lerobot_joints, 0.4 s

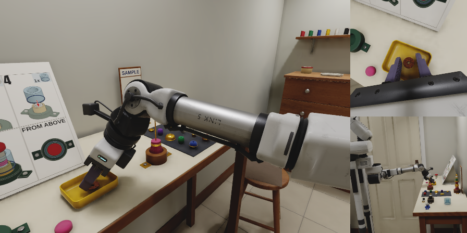R joints -82 83 85 89 116 64 -32, 809 390 26, 55 22 -81, 37 -93 0, 34. Torso joints 601. Camera 479 622 291, 44 -84 -32, -89 -46 0
{"j1.pos": -81.7, "j2.pos": 82.7, "j3.pos": 84.7, "j4.pos": 89.2, "j5.pos": 115.9, "j6.pos": 63.8, "j7.pos": -32.4, "grip.pos": 31, "t1.pos": 601.4}

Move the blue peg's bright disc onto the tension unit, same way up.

{"j1.pos": -81.6, "j2.pos": 88.7, "j3.pos": 79.6, "j4.pos": 92.0, "j5.pos": 110.5, "j6.pos": 69.9, "j7.pos": -33.8, "grip.pos": 31, "t1.pos": 601.5}
